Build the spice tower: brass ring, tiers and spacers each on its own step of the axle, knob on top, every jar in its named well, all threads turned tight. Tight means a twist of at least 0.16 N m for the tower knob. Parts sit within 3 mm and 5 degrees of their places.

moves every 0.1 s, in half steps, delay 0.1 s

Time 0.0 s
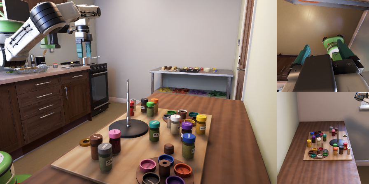C514 R424515515500600500484500401094e415474434

hold
R500496500
R500484500e500486500
R500470500e500470500
R500458500e500458500
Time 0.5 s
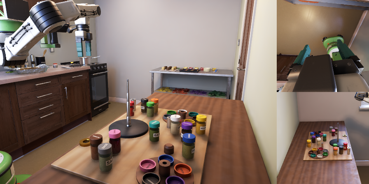C514 R424511515500600500484500401094e415471435

R500500500e502496498
Re500518500
R500512500
hold
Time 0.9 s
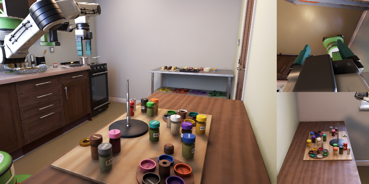C514 R424512515500600500484500401094e415471435

hold
R500500498
R499502490500504500500
R501508476500512500500
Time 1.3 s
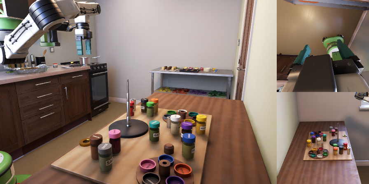C514 R424512514500600500483500401094e415471434

R504516452500522500500
R506522434500528500500
R505524422500534500500
R504524418500536500500
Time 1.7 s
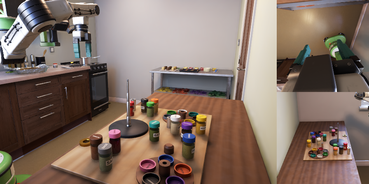C514 R425516501500600500464500407094e407474422

R500526415500538500500
R498528415500538500500
R496526417500536500500
R493526419500536500500
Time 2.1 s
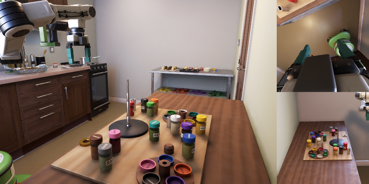C514 R425522483500600501440500420094e394480408

R489526418498538500500
R485526418498538500500
R481526419500536500500
R477526421500536500500
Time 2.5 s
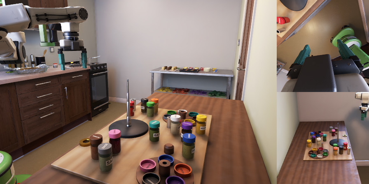C514 R422528466500600500420500440094e377485397

R473526422500538502500e413514468
R471526422500538502500
R469526422500536500500
R467526422500536500500
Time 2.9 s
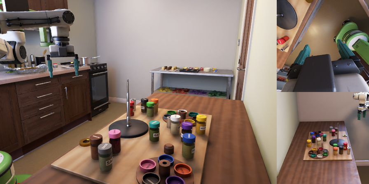C514 R415534447500600501406500467094e358489391

R464526425498536500500
R467524434498534500500
R476516451500524500500
R484510468500514500500
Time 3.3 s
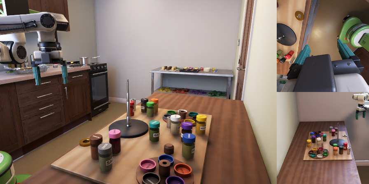C514 R409539434500600501401500488094e342493389

R492504485
R498500496500502500500
hold
hold
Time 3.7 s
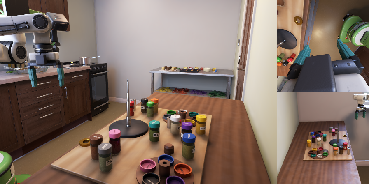C514 R408539433500600501401500490094e339494389

hold
R500492500e500490500
R500478500e500476500
R500462500e502460500
R500450500e502452500
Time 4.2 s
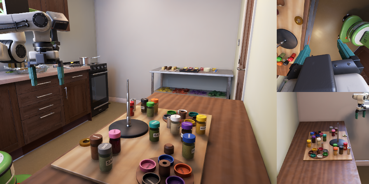C514 R408534433500600500401500489094e339489389

R500442500e502446500
R498446500e502450500
R498450502e500452500
R500454502e502454500
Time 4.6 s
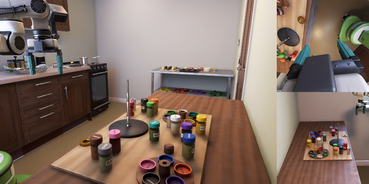C514 R408524433500600500401500489094e339478389

R500456500e502454500
R500460500e500456500
R500470500e500464500
R500484500e502482500
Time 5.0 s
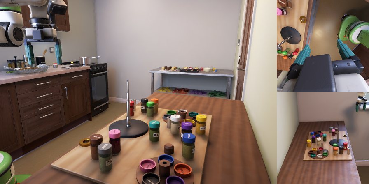C514 R408515433500600500401500489094e339469389

hold
hold
hold
hold
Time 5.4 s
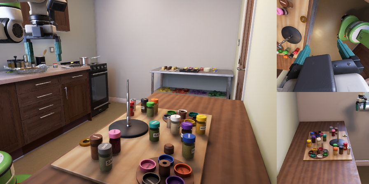C514 R408514433500600500401500489094e339469389

hold
B502501499
B506503497
B512506494
B517509491
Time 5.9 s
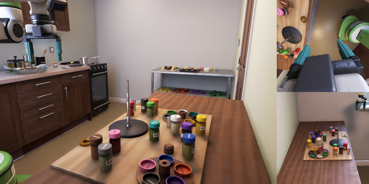C514 R411514432500600500400500490094e341469389

B522511488
B526512486
B530514484
B534516482
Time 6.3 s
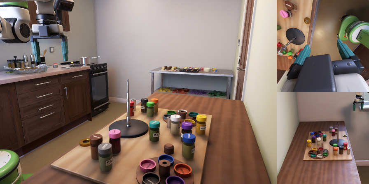C514 R418514430500600500400500494094e349469389

B537518481
B539519480
B540519479
B541519478
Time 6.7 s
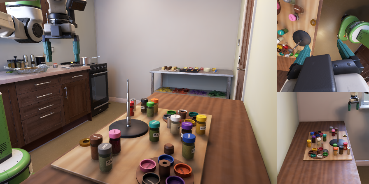C514 R432514426500600500400500500094e360469389

B541520478
B540520479
B538518480
B536517481
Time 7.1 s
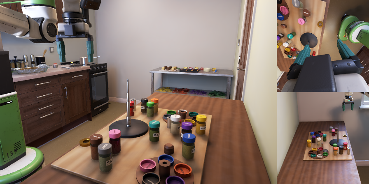C514 R446514420500600500400500507094e372469388

B534516482
B530515484
B526513486
B522511488
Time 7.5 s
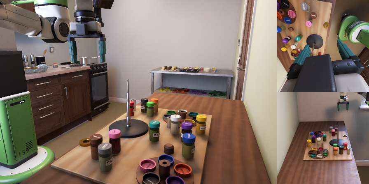C514 R457514415500600501401500512094e381469387

B517508491
B512506494
B506503497
hold
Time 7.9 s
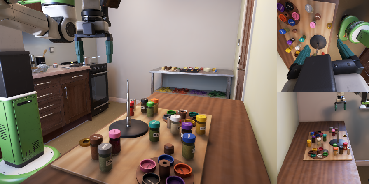C514 R462514412500600500401500514094e385469387

hold
hold
hold
hold
R498492502502500500472
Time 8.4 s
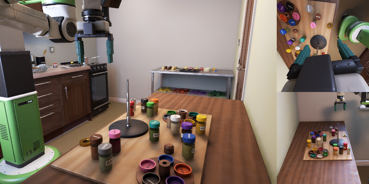C514 R462514412500600500401500514094e385469386

R496490504508502499500
R489510505516504498500
R483538508525506495500
R479566510531508494500
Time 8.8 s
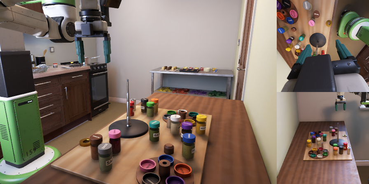C514 R460517413502599512401500517075e380475387

R477582509535508494500
R477590511535508492500
R477594511535508492500
R477598511535508492500
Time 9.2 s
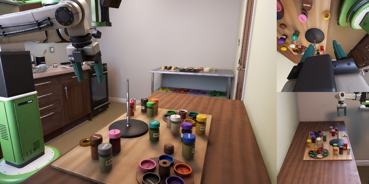C514 R455538416510591540403500524066e369498393

R479600510533508492500
R479600510531508492500
R479600508531508492500
R481600506529508491500
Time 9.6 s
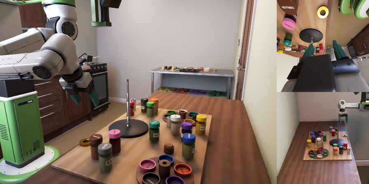C514 R451557417517580557404500529066e362519405

R485600506525506491500
R487598505519504494500
R490590503513504495500
R494566501506502497500
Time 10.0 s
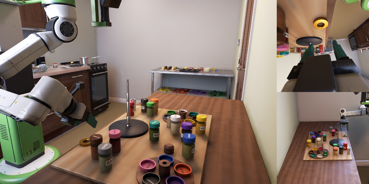C514 R448580418524569569406500533066e360532415

R498540502
R500518500500500500500
R500508500
hold
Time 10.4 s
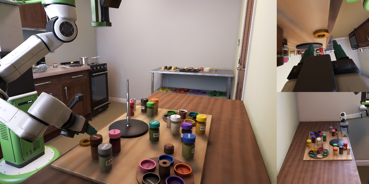C514 R448584418524568569405500533066e361534417

hold
hold
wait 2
R500512500
R500524500
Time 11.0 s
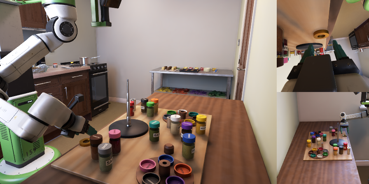C514 R448585418524568569405500533066e361534417

R500530500
R500528500500500502478
R500518500
R500510500
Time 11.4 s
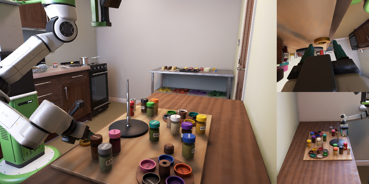C514 R448590418524568569405500533066e363536417

hold
hold
hold
hold
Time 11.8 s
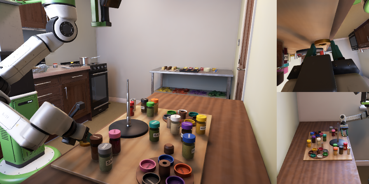C514 R448591418524568569405500533051e363536417

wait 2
R500484500500500500490e498502504
R500466500
R504438502500502500500
R509414507500504500500
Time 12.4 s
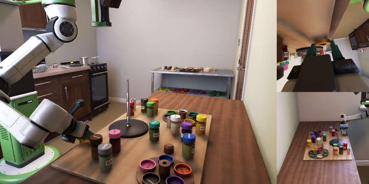C514 R448584419524569569406500533051e361535417

R520400516500510498500
R531398524502514498500
R539402531502518500500
R546406536502522500500
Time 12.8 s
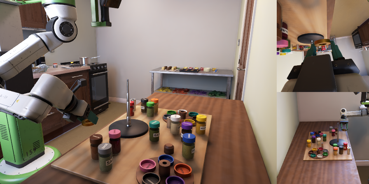C514 R454563423530569566409500542051e359529414

R552408540500526498500e507494491
R553412542500526498500
R557416545502528498500
R559418545502528500500
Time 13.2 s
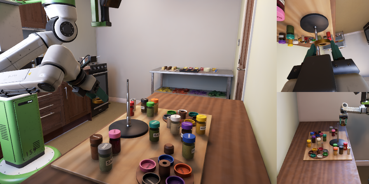C514 R466544432543569559419500559051e362526410

R561420545502530500500
R563422548500532498500
R565428550500532498500
R565438550502532498500
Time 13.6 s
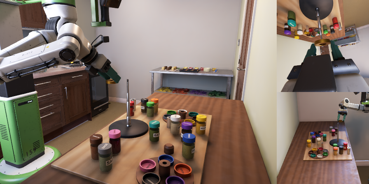C514 R477529441554569549432500573051e372518399

R559464543502530500500
R546492534500524500500
R528514519500514498500
R511524509
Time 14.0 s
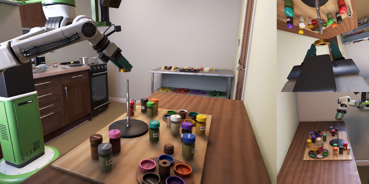C514 R489524450562568538447500585051e383512392

R502518500500502500500
R500508498
R500502500
hold
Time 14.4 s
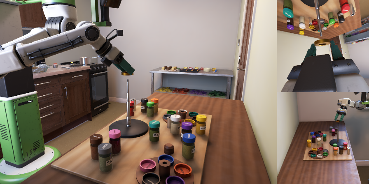C514 R489527450563568538449500586051e383513392

R500500500
hold
hold
hold
R500512500
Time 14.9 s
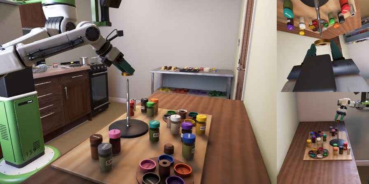C514 R489527450563568538449500586051e383514392

R500530500
R500554500
R500570500
R500578500
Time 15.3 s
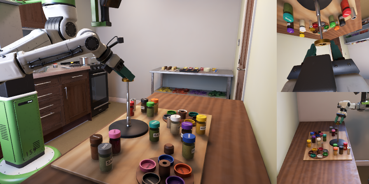C514 R490540450563568538448500586051e380521397

R498580500
R498582500
R498580500e480540536
R500580498
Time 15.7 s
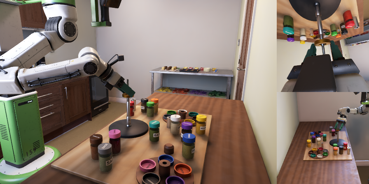C514 R489556450563568538448500586051e375530404

R500580498
R500580500
R498580500
R498576500e493524525
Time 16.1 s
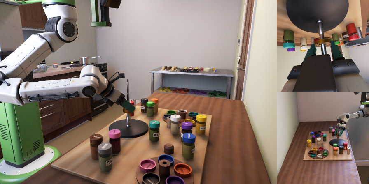C514 R490573450563568538448500586051e372535410

R498570500
R500552500
R500536500
R500522500
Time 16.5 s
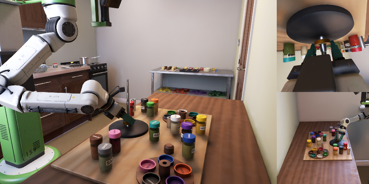C514 R490585450563568538448500586051e372539413

R498516500500500500515
hold
R500502498
hold
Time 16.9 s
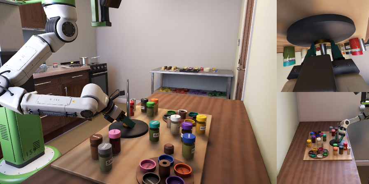C514 R489588450563568538448500586065e372539413

hold
hold
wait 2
R500484502
R500466500e498494496
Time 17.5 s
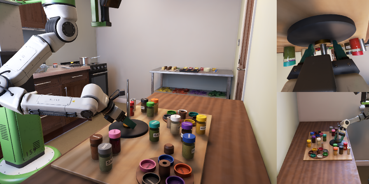C514 R489586450563568538448500586066e372539413

R500438500e499488490
R500412500e502478480
R500396502e507472471
R500390502e514468465
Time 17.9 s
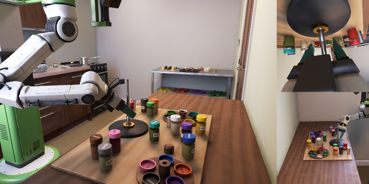C514 R489569450563568538449500586066e372534409

R502388502e523466460
R508390503e533462456
R523398511e560464451
R542408519
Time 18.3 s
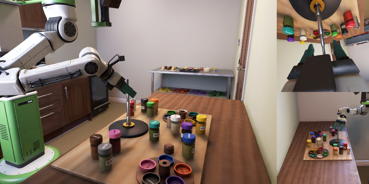C514 R491546451563568537448500586066e380526399

R569436530
R588466538500500500482
R600496544
R600516544
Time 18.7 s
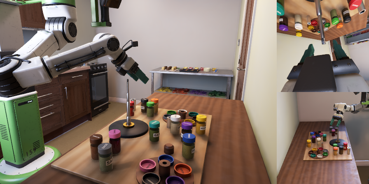C514 R509538459562569538448500586066e407522391

R598530542
R596540539
R594546539
R590550539
